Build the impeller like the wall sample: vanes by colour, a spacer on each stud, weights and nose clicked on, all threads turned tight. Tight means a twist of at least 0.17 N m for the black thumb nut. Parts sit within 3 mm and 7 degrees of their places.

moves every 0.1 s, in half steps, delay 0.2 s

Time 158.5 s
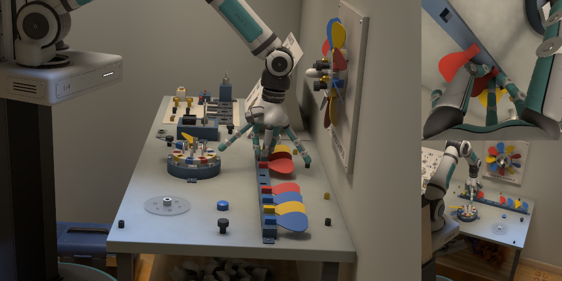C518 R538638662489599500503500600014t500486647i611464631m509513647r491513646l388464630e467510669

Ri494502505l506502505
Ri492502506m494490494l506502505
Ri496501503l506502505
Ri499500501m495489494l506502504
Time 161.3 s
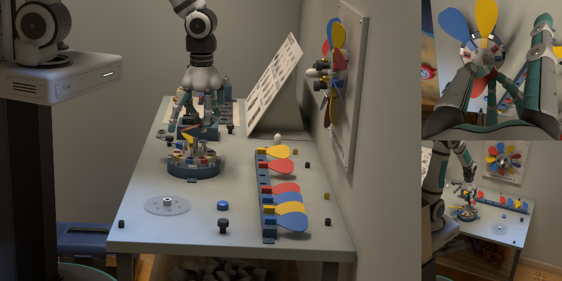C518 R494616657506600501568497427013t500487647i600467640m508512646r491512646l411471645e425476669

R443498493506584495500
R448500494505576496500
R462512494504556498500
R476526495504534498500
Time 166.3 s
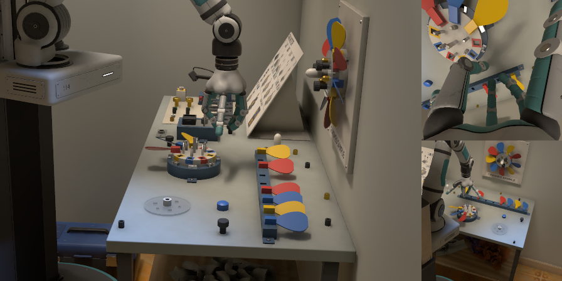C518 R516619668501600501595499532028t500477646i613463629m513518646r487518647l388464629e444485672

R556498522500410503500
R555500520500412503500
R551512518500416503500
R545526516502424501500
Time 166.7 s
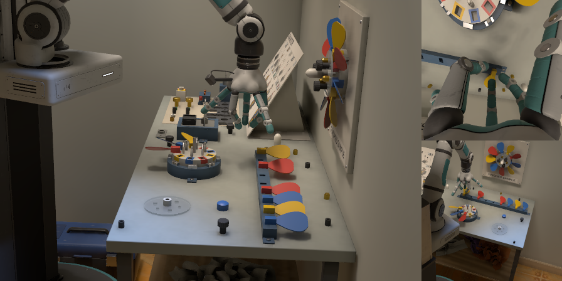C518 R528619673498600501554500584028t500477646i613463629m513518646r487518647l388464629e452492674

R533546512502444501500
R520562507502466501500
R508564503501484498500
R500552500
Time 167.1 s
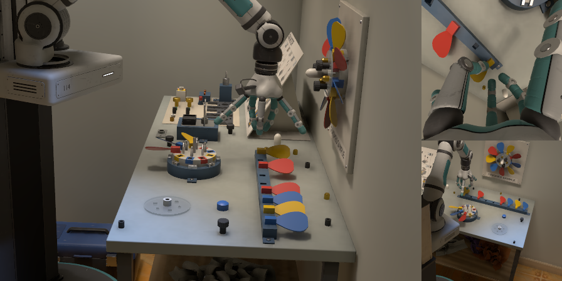C518 R537627676496600500507500600028t500477646i613463629m513518646r487518647l388464629e461502676

R497534498
R497520498
hold
hold
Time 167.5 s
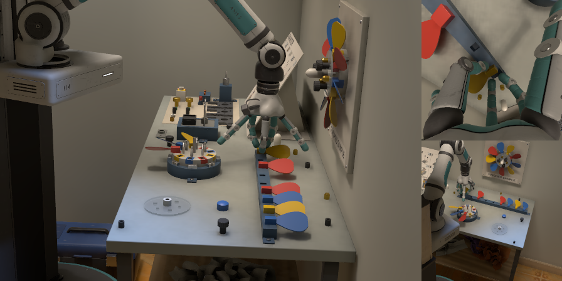C518 R538638677496600500503500600028t500477646i613463629m513518646r487518647l388464629e465506676

R498498499
hold
Rt500501500m499499500r501498500
Rt500505500m497496500r503496500
Rr503496500
Rt500505500m497496500r503495500
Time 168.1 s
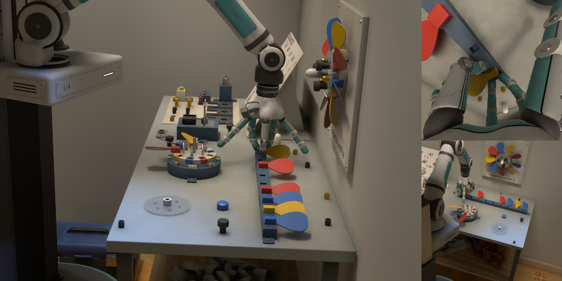C518 R538638677496600500503500600027t500478646i613463629m513517646r488517647l388464629e465507676

Rt500505500m497496500r503495500
Rt500505500m497496500r503495500
Rt500500499m497496500r500499499
Rt500503498i499500501m498497498r502496497
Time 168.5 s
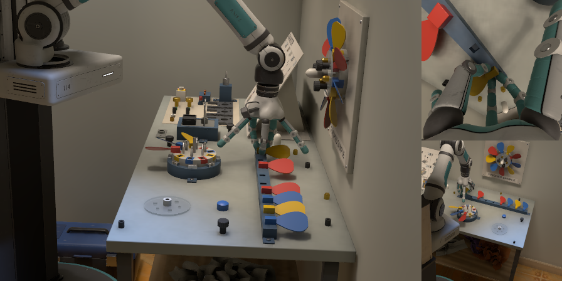C518 R538638677497600500503500600016t500484647i613463629m509513647r491512648l388464629e465506676

Rt500509495i497501503m496494496r505493495l503501503
Rt500513493i494502506m495492494r507490494l505502505
Rt500513493i492503507m495491494r507489494l506502505
Ri493502506l506502505
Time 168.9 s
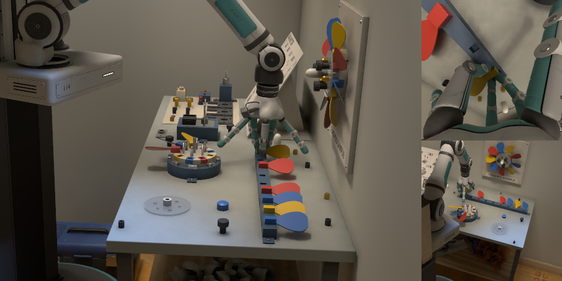C518 R538638677496600500503500600013t500485646i612464630m508512647r492512647l389464630e465507676

Ri494502505l506502505
Ri494502504l506502505
Rl506502504
R497494500i497501502l507502504
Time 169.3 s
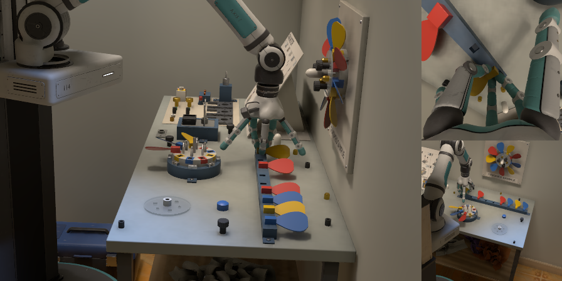C518 R538638677496600500503500600012t500485646i603466637m508511646r493511647l396466637e465507676

R497472500i495502503l505501503
R496444499500502500500i495502503r505490493l506502504
R489416494500510500500l506502503
R478402489500524500500t500513493i496501502l504501502
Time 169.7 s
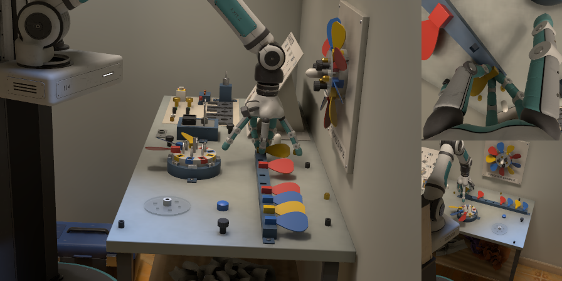C518 R538635677497600500503500600012t500485646i597468641m508511646r493511647l403469641e463503676

R463416480500546500500
R446444472500566500500i497501501m496491495l503501501
R435472467498578499500
R430490463498586499500i497501501
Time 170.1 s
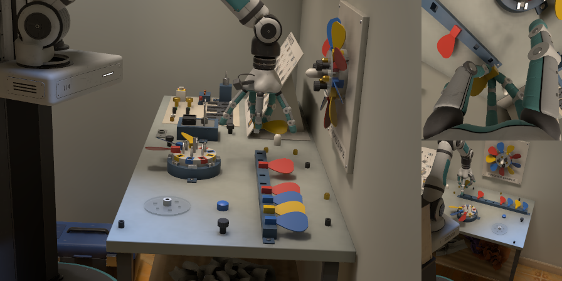C518 R531616673497600501535500594012t500485646i592470644m507511646r493511646l409470644e451491674

R429498462500590500500
R429498462500590500500
R427498464500590500500r504489494
R426498462500590500500
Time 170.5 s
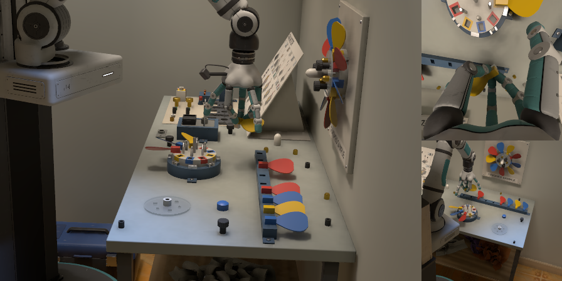C518 R516615665499600502585500552012t500485646i590471645m508511646r493511646l411471645e441484671

R426498462502590501500
R427498464502590501500
R429498462502590501500
R429498462502588501500m497490494
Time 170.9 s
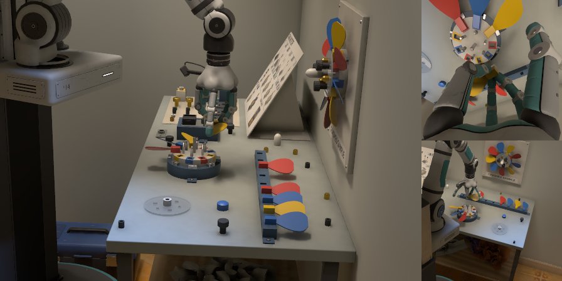C518 R500615657501600503599500487012t500485646i590471645m507511646r492511646l411471645e431478668

R432498464502584501500
R440502470502574501500
R457512478502554501500
R472526487500534500500
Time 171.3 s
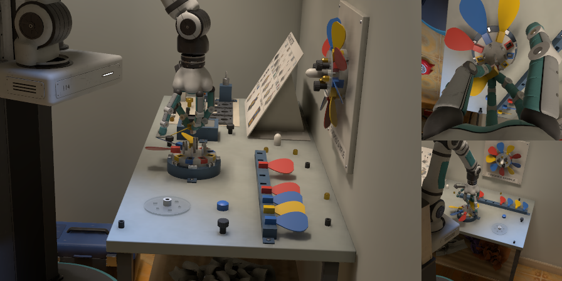C518 R488615650502600503577501436012t500485646i590471645m508511646r492511646l411471645e422475666

R486542492499516502500
R495550496
R498542499
R497524500m497491495r503489495
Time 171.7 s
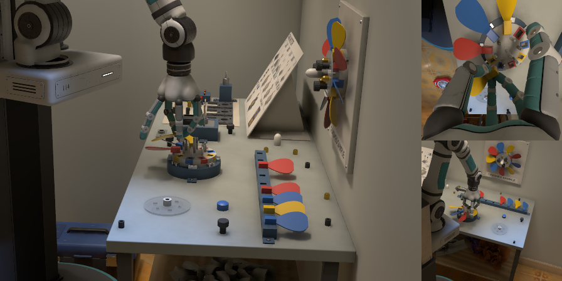C518 R483624647502600503561501421012t500485646i590471645m508511646r492511646l411471645e427477664

R497510500
hold
hold
hold
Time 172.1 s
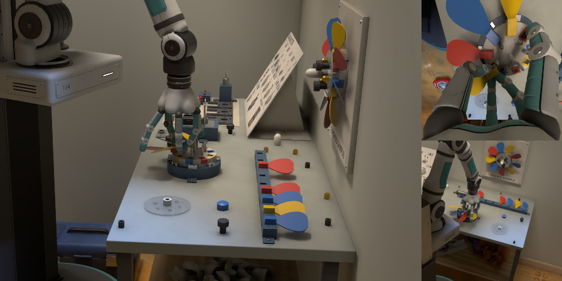C518 R483627647502600503561501421012t500485646i590471645m508511646r492511647l411471645e430479663

R498498499500498500500
R500498497502494501500
R500502497
R497506498
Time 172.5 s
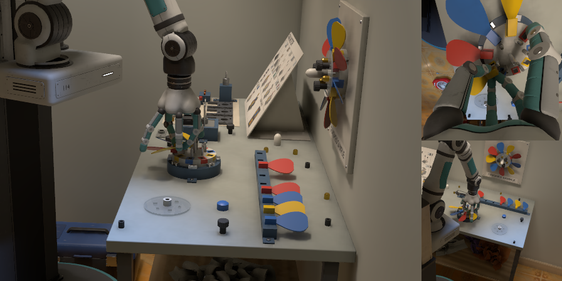C518 R483627647501600503563502422012t500485646i590471645m508511646r492511647l411471645e430479663

R497508498t499514492m498491495r503489494
R498506499
R498504499
R497504500
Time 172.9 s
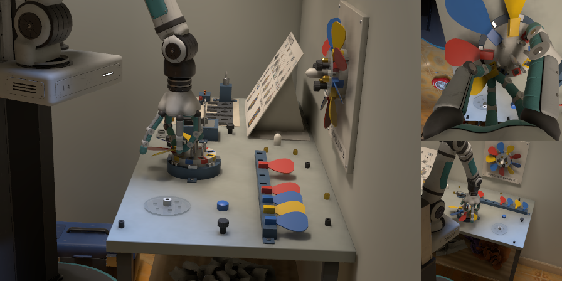C518 R483629647501600504563502423012t500485646i590471645m508511646r492511647l411471645e432480662

hold
hold
hold
R498504499500500500500t500507496m499495498r501494497
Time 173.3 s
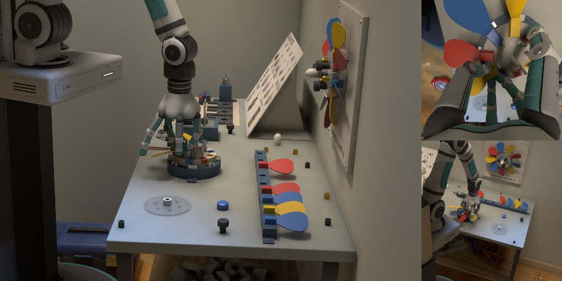C518 R483630647501600504563502422012t500485646i590471645m508511646r492510647l411471645e433480662

R498510499t500501500m500499500r500499500
R498510499t500499500m500501500r500501500
R498506499m501501500r499501500
R497500500t500500499
R497492500t500499499m501501499r499501499
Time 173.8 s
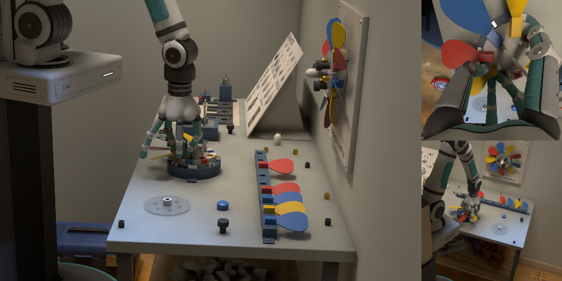C518 R483632647501600504563502422015t500483647i590471645m508512646r492512647l411471645e435481661

R497478500t500495500i502500499m503503500r496504500l498499499
R498464499t500494500i511496494m504505500r496506500l488496494
R498462499t500496500i516495491r497505500l484495491
R500468497500498500500t500499500i515495490m502503501l483495488
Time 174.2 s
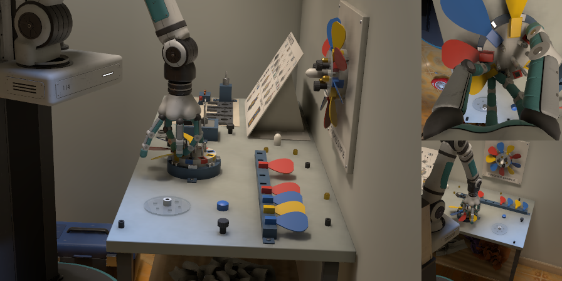C518 R483628647501600504563502422023t500479647i593470643m510515646r489515646l407470644e431479662

R504482491500490500500t500501500i512496491l490497492
R514494481500476500500i508497493l492497493
R533500462500454500500
R548500448499436502500l496499497
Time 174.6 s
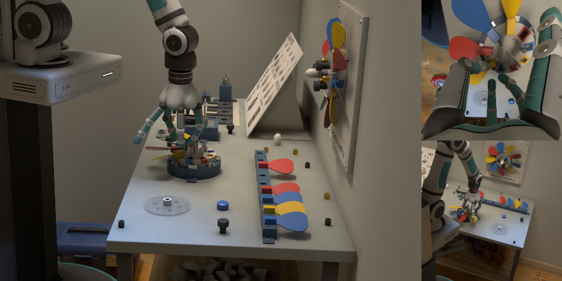C518 R484624646501600504567502426028t500478647i609464633m512518647r487518646l392465633e429478663

R559498437499422502500i503499497
R563498432502414501500
R562498429502412501500
R564500430502410501500
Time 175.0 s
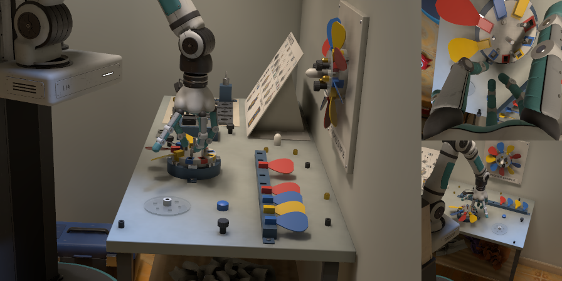C518 R496624634498600503595503468028t500478647i610464632m513518647r487518646l387464629e438484656

R564498430502410501500
R564498430502412501500
R564498430503412500500
R564498430504410501500
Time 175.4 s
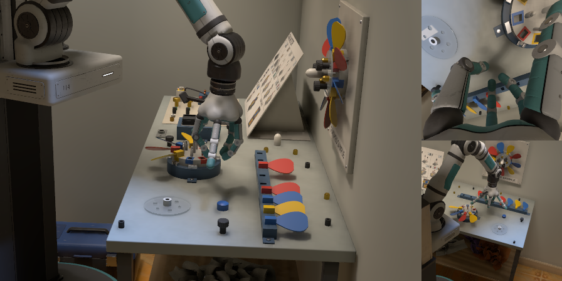C518 R512624617494600503591505541028t500478647i611464631m513518647r487518646l387464629e447493649

R564498430504410501500
R563500432504412501500
R559498437506418502500
R553500442506426502500
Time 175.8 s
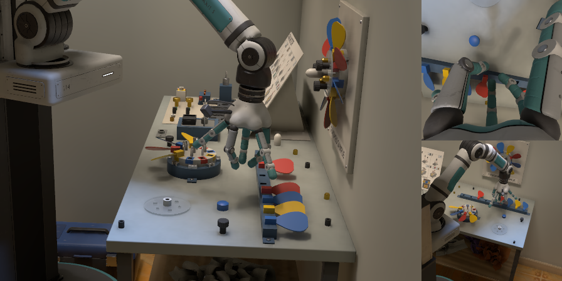C518 R524624604491600502552503585028t500478647i611464631m513518647r487518646l387464629e456506642

R539514457503446500500
R522532474501466498500
R508550489500484500500
R502558497
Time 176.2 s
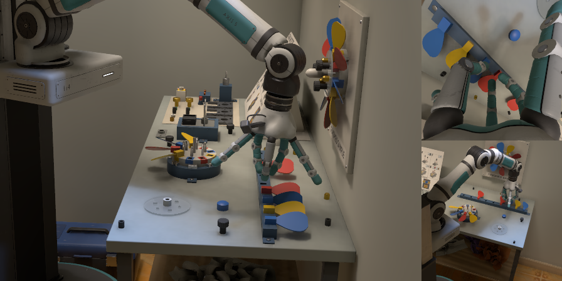C518 R535627593489599501507500600028t500478647i611464631m513518647r487518646l387464629e462519637

R500548500
R497530500
hold
R497502500
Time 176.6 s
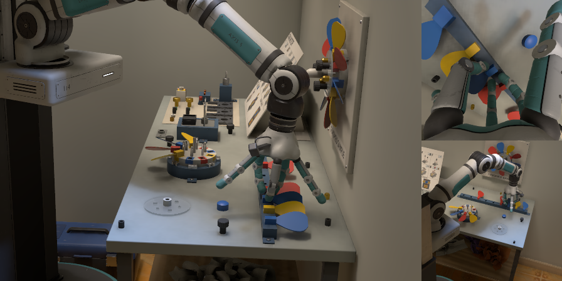C518 R536637593488599501503500600028t500478647i611464631m513518647r487518646l387464629e465525635

hold
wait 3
Rt500504500i502500498m498497500r501498501
Rt500505500m497495500r502497501
Rt500505500r502496500
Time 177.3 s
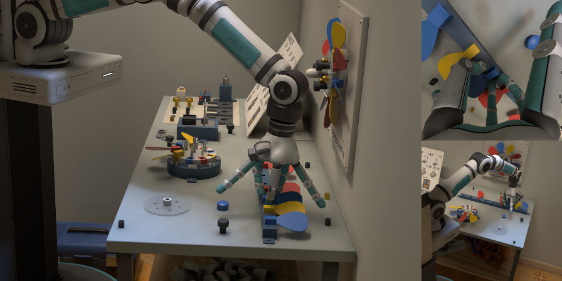C518 R536638593489599500503500600027t500479647i611464631m512517647r488518646l387464629e465526635

Rt500505500i502499498m497495500r503495500
Rt500505500m497495500r503496500
Rt500501500m498497500r503496500
Rt500503498m498497498r501498499
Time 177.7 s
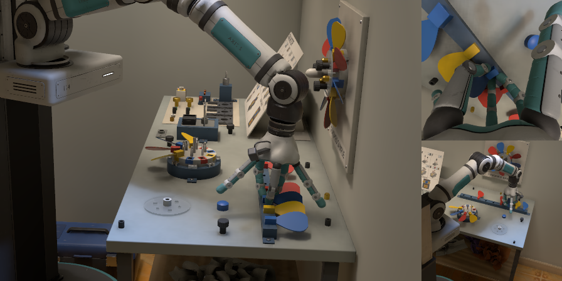C518 R536638593489599500503500600017t500484647i611464631m509513647r490514647l387464629e465526635

Rt500509495i499500500m496494495r504495496l502500502
Rt500514492i496501503m493491493r505492494l505501505
Rt500514492i494502505m493490493r506491494l507502506
Ri495502504l508503507
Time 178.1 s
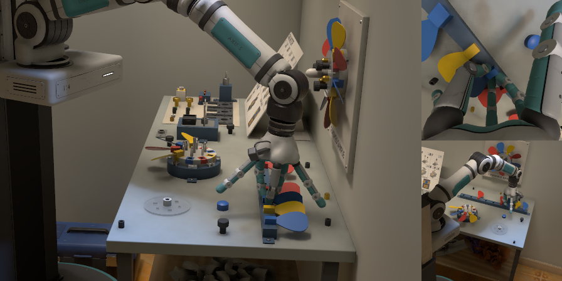C518 R536638593489599500503500600013t500485647i609464632m508512647r492512646l388464630e465526635

Ri497501502m495489494l506502505
Ri498501501r505491495l504501503
hold
hold
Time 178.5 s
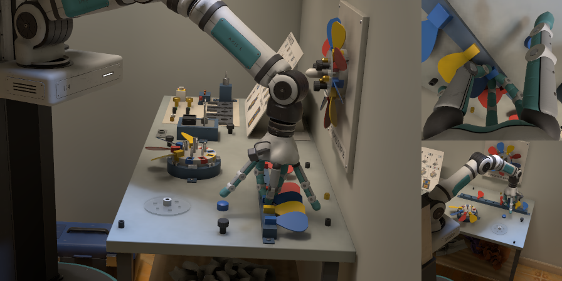C518 R536638593489599500503500600012t500486646i599468641m508512646r492512646l397467638e465526635

R497480500
R497458500i504499497m495489494r504491495l501501501
R497434500
R496424502500502500500
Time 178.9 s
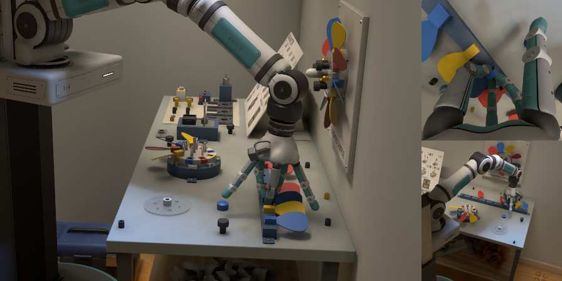C518 R536636593489599500503500600012t500486646i596469643m508512646r492512646l399467639e464523636

R490436510501510498500
R478460523500524497500
R457480545498546499500
R438492566498566499500
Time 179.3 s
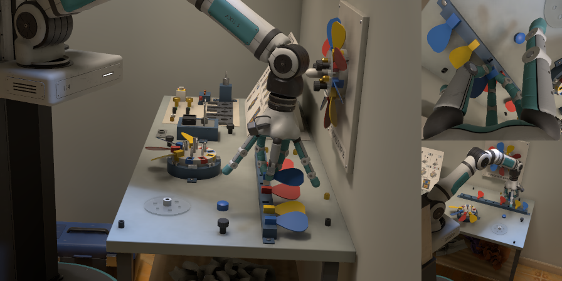C518 R534622595490599501512500599012t500486646i595469643m508512647r492512646l400468640e460513638

R425498578500580497500
R421498583500584497500m496489494l501500500
R420498585501586498500
R420498588503588500500
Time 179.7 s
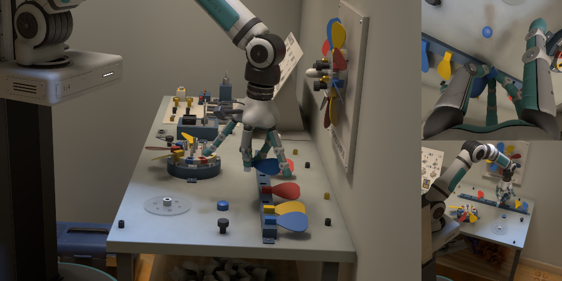C518 R521621609493600504557500582012t500486646i595469643m508512647r492512646l400468640e450497646

R419498587503588502500r503490495l504501502
R420498585503586502500m496489494l506502503
R425498581503582502500
R431498573506574502500m497488494l505502503
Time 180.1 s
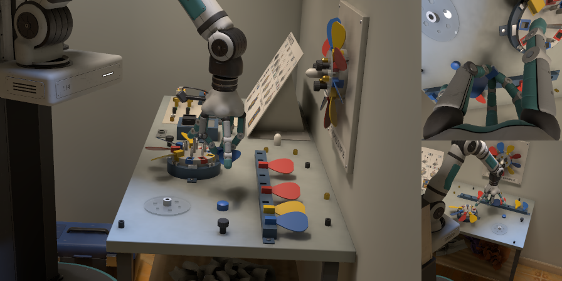C518 R504621628498600508595500531012t500486646i595469643m508511647r492512646l403469641e439485654

R448498554506556502500l505501502
R467502531503536502500
R485514514503516502500
R495524504
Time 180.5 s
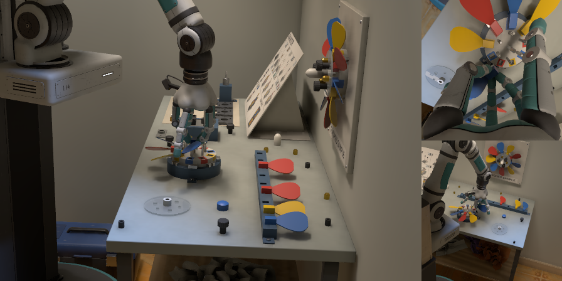C518 R491621642501599511598501480012t500486646i595469643m508511647r492512646l411471645e431480660

R498526499
R498522499
R498510499
hold
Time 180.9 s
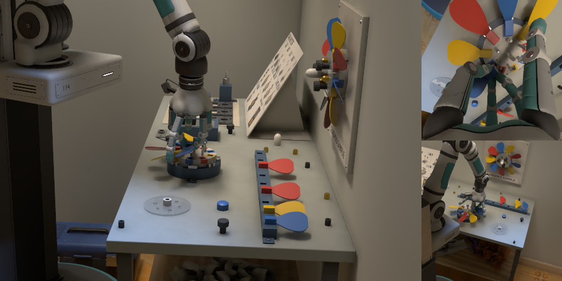C518 R490626643501599512598502479012t500486646i595469643m508511647r492512646l411471645e435482658

hold
R498500499500502500500
R498500499499502502500
R498502499
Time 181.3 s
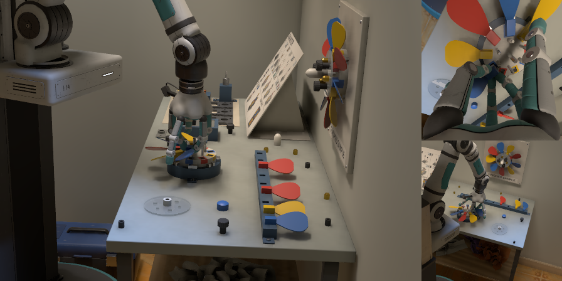C518 R490627643501599512598502478012t500486646i595469643m508511647r492512646l411471645e435482658

R498504499
R497506500
R497506500
R497506500
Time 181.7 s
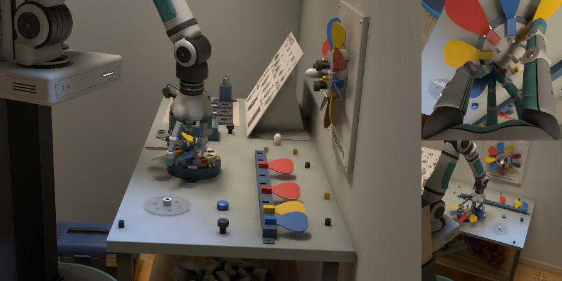C518 R490629643500599511598502478012t500486646i595469643m508511647r492512646l411471645e436483658

R498504499
Rm498488494r502490495
hold
hold
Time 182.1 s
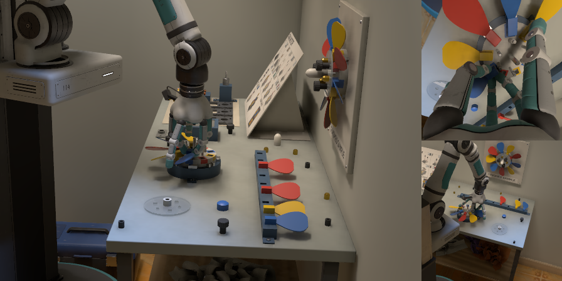C518 R490630643500599511598502478012t500486646i595469643m508511647r492511646l411471645e437483657

R497506500t500507496i502499499m499494497r501495497
R497510500t500501500i501500500m499500500r501500500
R498510499t500499500m500501500r500501500
R498504499m501501500r499501500
